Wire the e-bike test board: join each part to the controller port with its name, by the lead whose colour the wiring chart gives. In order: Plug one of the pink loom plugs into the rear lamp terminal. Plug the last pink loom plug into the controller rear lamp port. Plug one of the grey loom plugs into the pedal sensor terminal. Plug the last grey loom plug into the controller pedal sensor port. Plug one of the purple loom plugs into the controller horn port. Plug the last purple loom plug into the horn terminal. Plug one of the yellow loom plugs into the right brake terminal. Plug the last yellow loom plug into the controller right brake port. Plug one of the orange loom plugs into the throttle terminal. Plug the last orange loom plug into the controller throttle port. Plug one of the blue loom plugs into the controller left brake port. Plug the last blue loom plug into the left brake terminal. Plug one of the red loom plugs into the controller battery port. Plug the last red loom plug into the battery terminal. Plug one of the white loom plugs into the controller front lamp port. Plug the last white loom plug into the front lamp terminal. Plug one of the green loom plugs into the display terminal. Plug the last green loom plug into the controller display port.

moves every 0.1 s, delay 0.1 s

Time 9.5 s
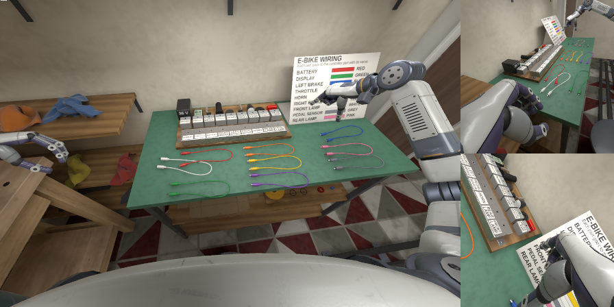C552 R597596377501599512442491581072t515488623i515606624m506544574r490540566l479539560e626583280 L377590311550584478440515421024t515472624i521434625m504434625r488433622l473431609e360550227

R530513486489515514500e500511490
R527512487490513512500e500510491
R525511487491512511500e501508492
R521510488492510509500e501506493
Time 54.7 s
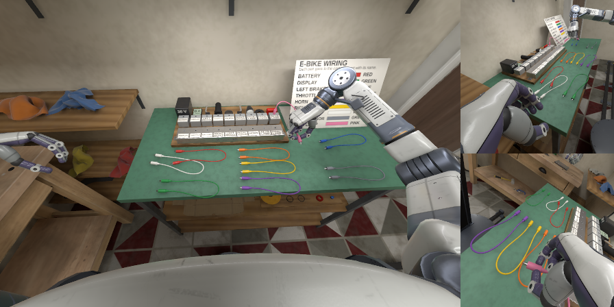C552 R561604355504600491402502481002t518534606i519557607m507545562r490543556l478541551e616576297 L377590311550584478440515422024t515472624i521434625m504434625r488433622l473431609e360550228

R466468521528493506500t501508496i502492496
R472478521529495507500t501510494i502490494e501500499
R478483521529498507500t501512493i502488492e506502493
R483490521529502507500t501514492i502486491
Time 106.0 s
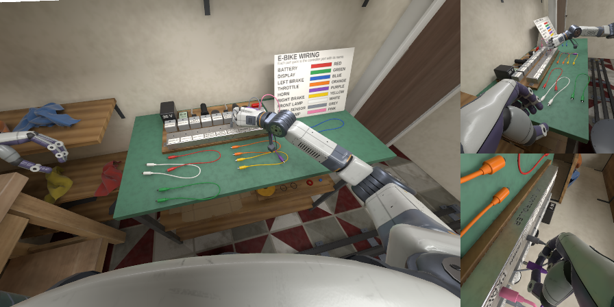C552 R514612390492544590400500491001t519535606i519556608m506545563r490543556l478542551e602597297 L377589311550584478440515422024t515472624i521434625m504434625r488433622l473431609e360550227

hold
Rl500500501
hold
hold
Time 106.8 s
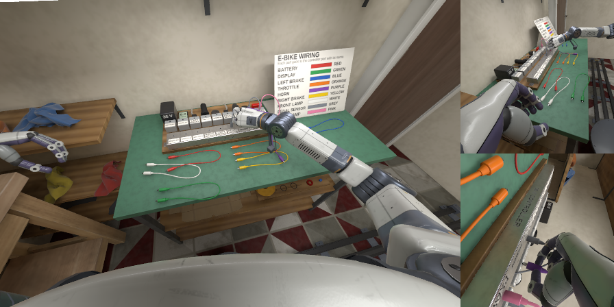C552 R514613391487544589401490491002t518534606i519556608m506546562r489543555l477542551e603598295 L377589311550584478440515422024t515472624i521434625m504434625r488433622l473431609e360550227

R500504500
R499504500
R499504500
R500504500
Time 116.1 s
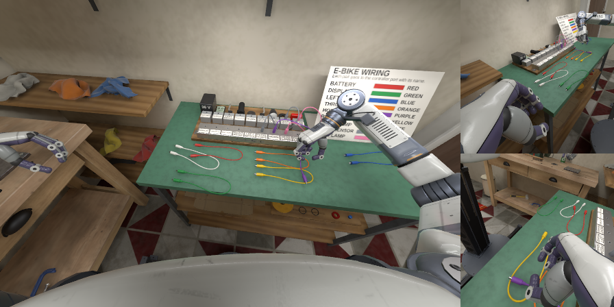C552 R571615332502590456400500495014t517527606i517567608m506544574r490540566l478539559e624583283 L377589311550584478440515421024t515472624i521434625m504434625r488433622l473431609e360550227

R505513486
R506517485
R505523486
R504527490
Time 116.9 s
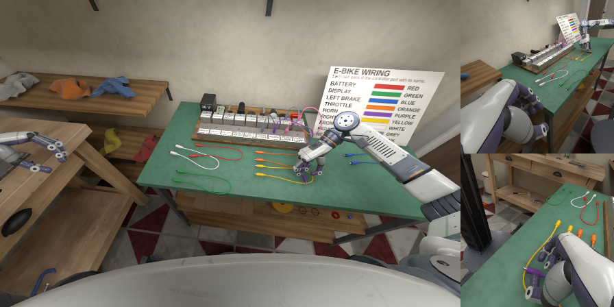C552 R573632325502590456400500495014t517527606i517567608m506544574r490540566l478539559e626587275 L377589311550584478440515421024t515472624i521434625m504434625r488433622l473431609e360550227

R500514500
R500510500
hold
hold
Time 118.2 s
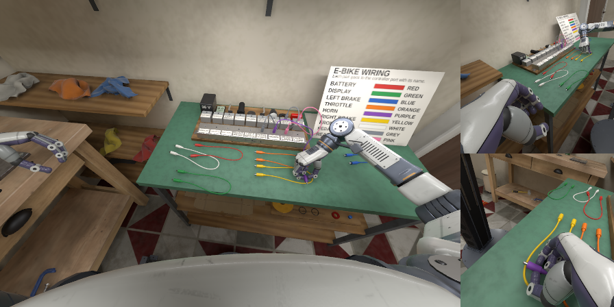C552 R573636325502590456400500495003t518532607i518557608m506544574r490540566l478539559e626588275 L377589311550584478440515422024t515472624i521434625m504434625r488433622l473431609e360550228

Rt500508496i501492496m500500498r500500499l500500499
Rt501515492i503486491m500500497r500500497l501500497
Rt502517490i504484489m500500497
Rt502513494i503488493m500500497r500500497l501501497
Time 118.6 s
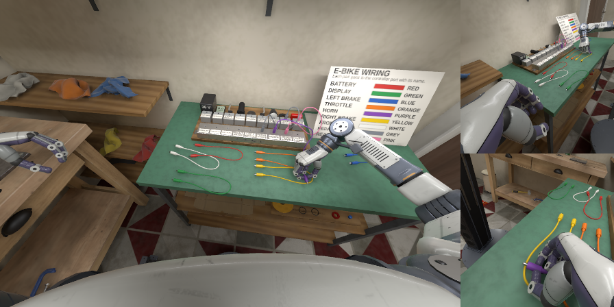C552 R573636325502590456400500495000t518534606i519556608m507544571r490540563l479539557e626588275 L377589311550584478440515422024t515472624i521434625m504434625r488433622l473431609e360550227

Rt501509496i502491495m500500497r500500497l501501497
Rm500500497
Rt501511495i502489494m500500497r500501497l500500498
Rt501509496i502490495m500500497l500500498
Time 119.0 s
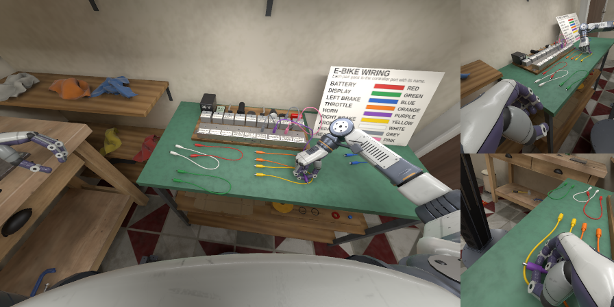C552 R573636325502590456400500495001t518534606i519556608m507544568r490540560l479540554e626588275 L377589311550584478440515422024t515472624i521434625m504434625r488433622l473431609e360550227

Rt501510495m500500497r500501497l500500498
Rt501509496i501490495m500500497l500501498
Rt501511495i499489494r500501498
Rt501513493i499487492m500501498l500501499
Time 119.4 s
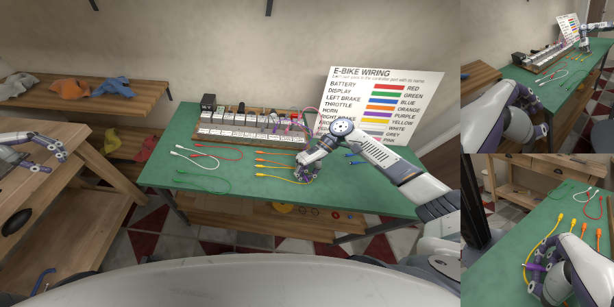C552 R573636325502590456400500495001t517534606i523556609m507544564r490541557l478541552e626588275 L377589311550584478440515422024t515472624i521434625m504434625r488433622l473431609e360550228

R500499500t502516491i499485490r500501499l500501499
R500493500t503518490i499483489r500501499
R499483501501500500500t503517491i502484490
R495469504505501500500t502512494i502488493m500501499r499501499
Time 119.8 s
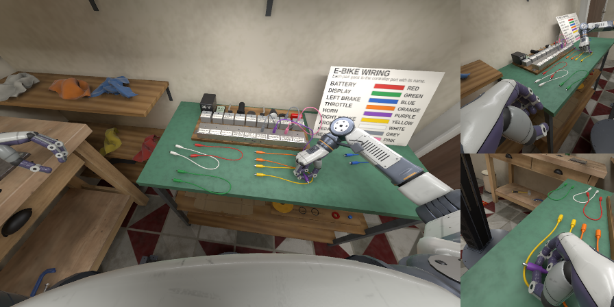C552 R573633325502590457400500495001t516534606i519555608m507545563r490543556l478542551e626587275 L377589311550584478440515421024t515472624i521434625m504434625r488433622l473431609e360550227

R489459508510502499500t502510495i502490494
R480451514517503498500
R472449520523504497500
R464451526527504497500e499488512
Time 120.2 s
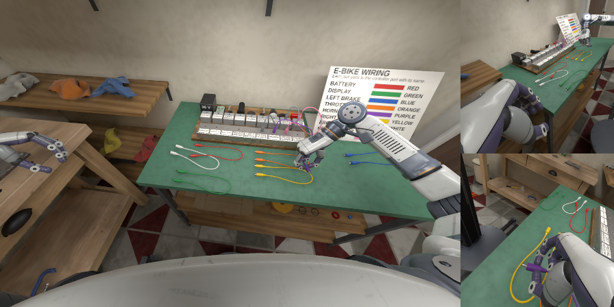C552 R567616331503597476400503499002t516534606i521555608m507546562r489543556l478542551e628582276 L377589311550584478440515422024t515472624i521434625m504434625r488433622l473431609e360550228

R459458530528504497500e493493519
R456464533528504497500t503512494i500488493m500499501
R454468536528505497500t503514492i500487491
R455472539528505498500t503516491i502485490
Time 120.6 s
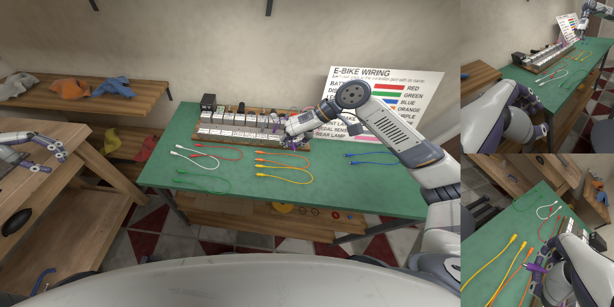C552 R550601344507599512400507507001t517534606i519555608m507545563r489543556l478542551e623580285 L377589311550584478440515422024t515472624i521434625m504434625r488433622l473431609e360550227

R459476544529505498500t503518490i503483489
R464481551529505497500t503520488i504482487
R468485557529505497500i504481487
R475491562527504497500
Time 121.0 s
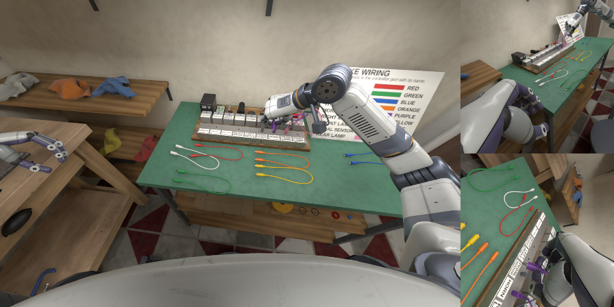C552 R536592364512587547401505516001t517535606i519555608m507545563r489543556l478542551e613582297 L377589311550584478440515422024t515472624i521434625m504434625r488433622l473431609e360550228

R481496565526504497500
R486502567525504497500
R488507567525504497500
R491518561523504497500
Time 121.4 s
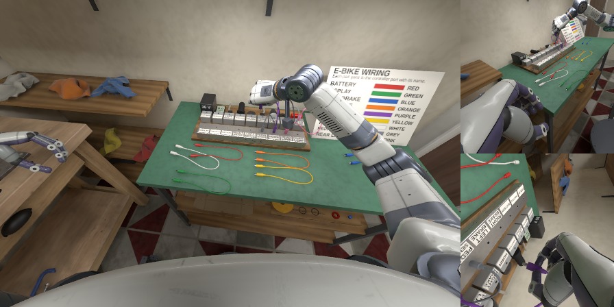C552 R529591390518567572403502522001t517534606i519555608m507545563r489543556l478542551e602586304 L377589311550584478440515422024t515472624i521434625m504434625r488433622l473431609e360550227

R493528551519503497500
R496541534513502498500
R499548518508501499500
R501546507
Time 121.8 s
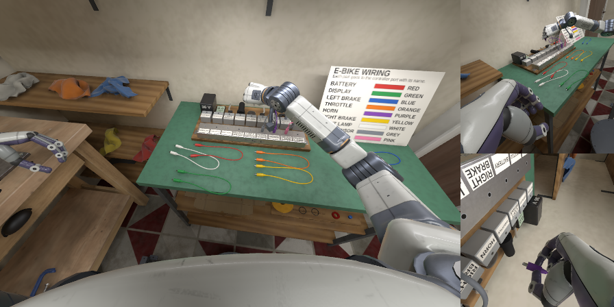C552 R527603406522552583403500526001t517534606i519555608m507545563r489543556l478542551e595594304 L377589311550584478440515422024t515472624i521434625m504434625r488433622l473431609e360550227

R502536502502500499500
R501520501t502516491i503484490m500500499
Rt501512494i502488493m500501499r500501499
R500502500t501510495i502490494
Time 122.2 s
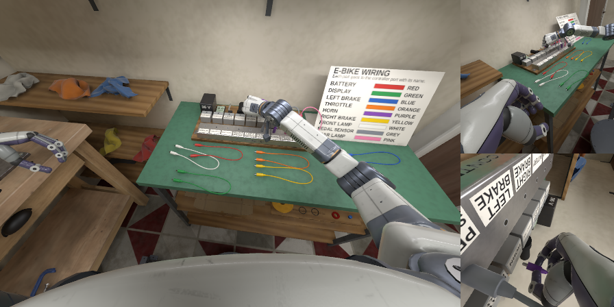C552 R527612406522550584403500526001t517534606i519555608m507545562r489543555l478542551e594598301 L377589311550584478440515422024t515472624i521434625m504434625r488433622l473431609e360550227

hold
hold
hold
hold
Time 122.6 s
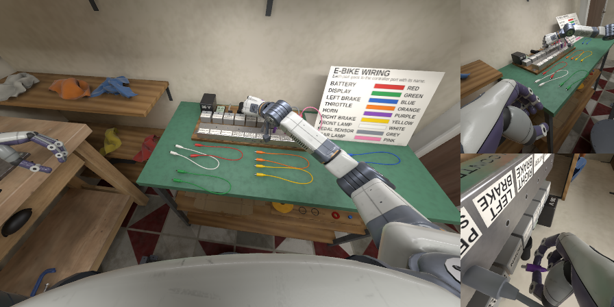C552 R527612406522550584403500526001t516534607i523555608m507546562r490544555l478542550e594598301 L377589311550584478440515421024t515472624i521434625m504434625r488433622l473431609e360550227

R498501502m500499501r500500501
R495502504
R493502506
R494503506
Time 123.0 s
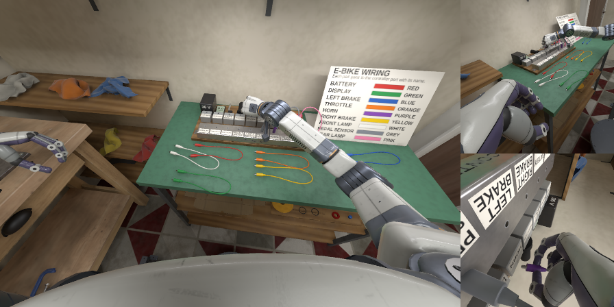C552 R526613408522550584403500526001t516534607i523555608m507545563r490544556l478542551e592598302 L377589311550584478440515421024t515472624i521434625m504434625r488433622l473431609e360550227

hold
R499501501
Rt504510494
hold
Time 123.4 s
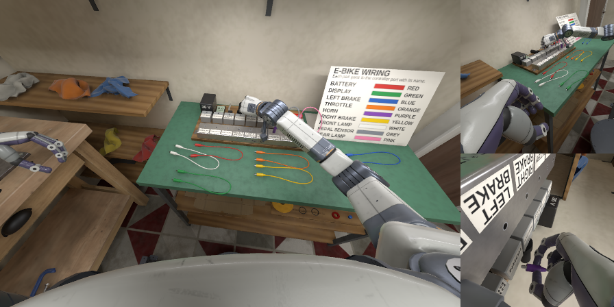C552 R525613408522550584403500526001t516534607i523555608m507545563r490544556l478542551e591598303 L377589311550584478440515422024t515472624i521434625m504434625r488433622l473431609e360550227

hold
hold
hold
R502500500502500507500
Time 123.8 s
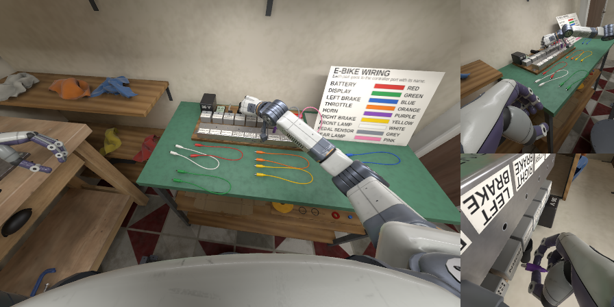C552 R525613408522550584403500526001t517534607i523555608m507545563r490544556l478542551e591598303 L377589311550584478440515422024t515472624i521434625m504434625r488433622l473431609e360550227

R505500500504500514500
R507501499505500519500
R507501499505500518500
R504502499504500512500
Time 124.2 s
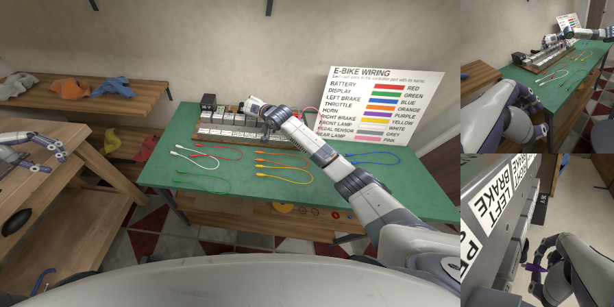C552 R526613408512549586406479525001t517534607i523555608m507545563r490544556l478542551e594603298 L377589311550584478440515421024t515472624i521434625m504434625r488433622l473431609e360550227

R502503500
R500504500
R500504500
R500505500
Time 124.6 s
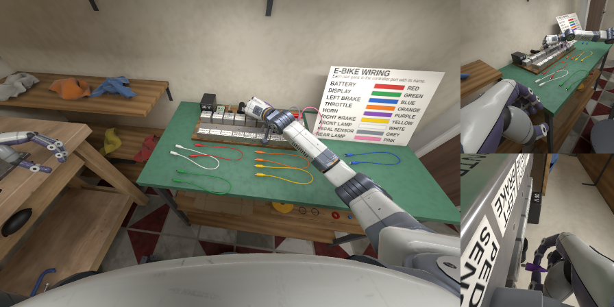C552 R527615408510548587407474525001t517534607i523555608m507545563r490544556l478542551e594604296 L377589311550584478440515421024t515472624i521434625m504434625r488433622l473431609e360550227

R500504500t503513493i498488492
Rt504515492i499486491
Rt504516491i499485490
Rt505518489i502484489
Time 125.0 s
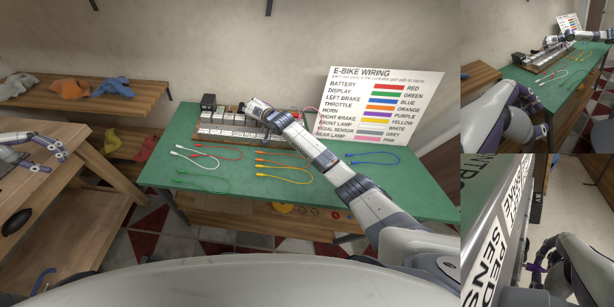C552 R527615408510548587407474525001t517534606i520555608m507545563r490544556l478542551e594605296 L377589311550584478440515422024t515472624i521434625m504434625r488433622l473431609e360550228

Rt505520488i503482488
Rt505521487i504482487
hold
R498503500
R497505499
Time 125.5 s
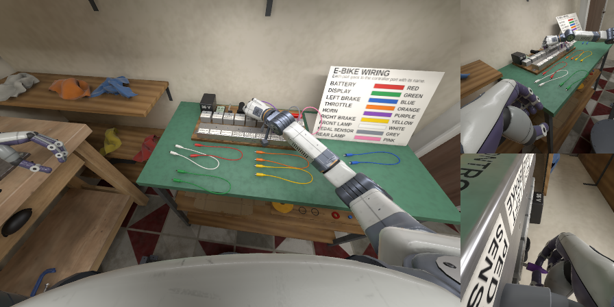C552 R527615408510548587407475525001t517534606i519555608m507545563r490544556l478542551e594605296 L377589311550584478440515422024t515472624i521434625m504434625r488433622l473431609e360550228

R497508498
R496509497
R496510496
R496511496
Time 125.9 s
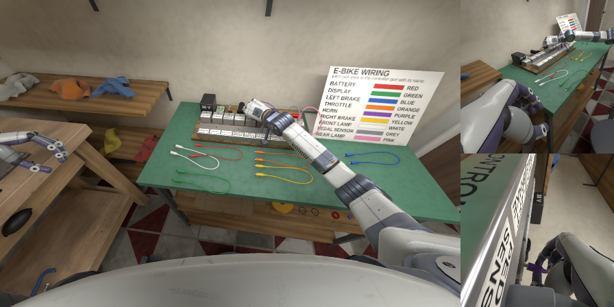C552 R527616408510548587407474525000t515535606i519555608m507545563r490544556l478542551e594605296 L377589311550584478440515422024t515472624i521434625m504434625r488433622l473431609e360550228

R496511496
R497512497
R497512497
R498512497
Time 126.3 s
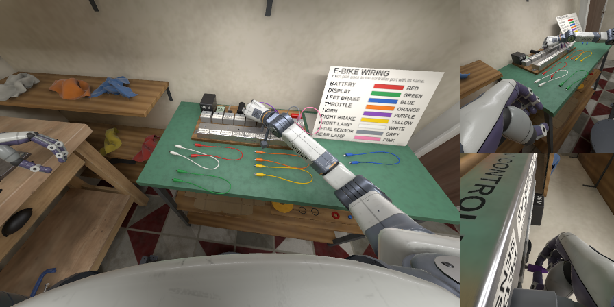C552 R526617407509548587406474524000t514535606i519555608m507545563r490544556l478542551e594606295 L377589311550584478440515422024t515472624i521434625m504434625r488433622l473431609e360550228

hold
R498512498
R498513498
Rt506521487i504481486
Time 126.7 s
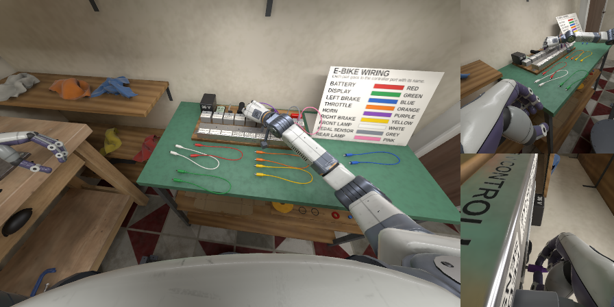C552 R526617407509548587406474524000t514535606i519555608m507545563r490544556l478542551e594606295 L377589311550584478440515422024t515472624i521434625m504434625r488433622l473431609e360550228

hold
R499513499
hold
R500512500i504480486
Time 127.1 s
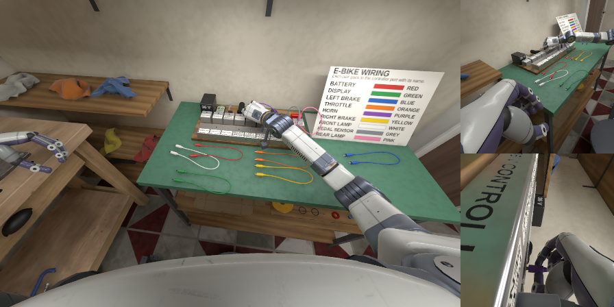C552 R526617407509548587407474524000t512535606i519555608m507545563r490544556l478542551e594606295 L377589311550584478440515422024t515472624i521434625m504434625r488433622l473431609e360550228

R500512500
hold
hold
R500507499
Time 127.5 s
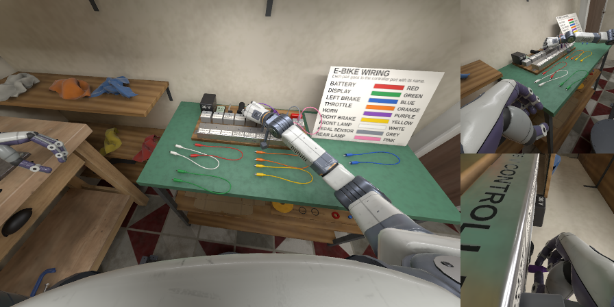C552 R526618406509549587406474524000t512535606i519555608m507545563r490544556l478542551e594606295 L377589311550584478440515422024t515472624i521434625m504434625r488433622l473431609e360550228

R500505500
R500502500
R500500500
R500498499
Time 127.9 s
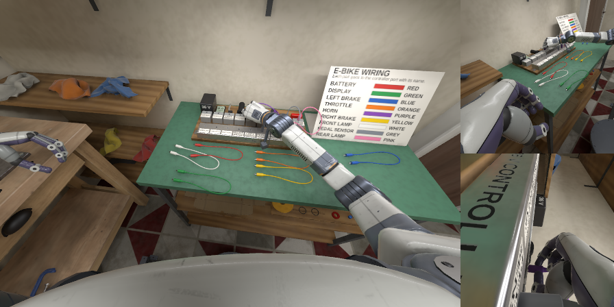C552 R526618406510549587406475525000t513535607i519555608m507545563r490544556l478542551e594606295 L377589311550584478440515421024t515472624i521434625m504434625r488433622l473431609e360550228

R500496499
hold
R499496499
hold
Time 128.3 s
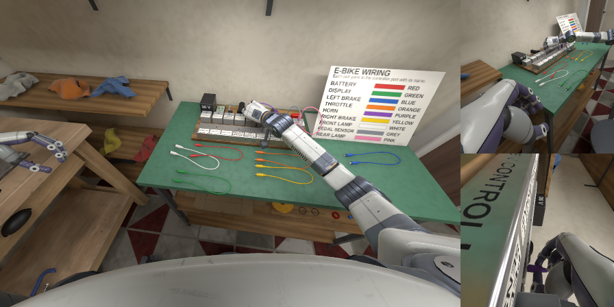C552 R526617406510549587406475525000t514534607i519555608m507545563r490544556l478542551e594606294 L377589311550584478440515421024t515472624i521434625m504434625r488433622l473431609e360550227

hold
R500499499500500500500
hold
hold
hold
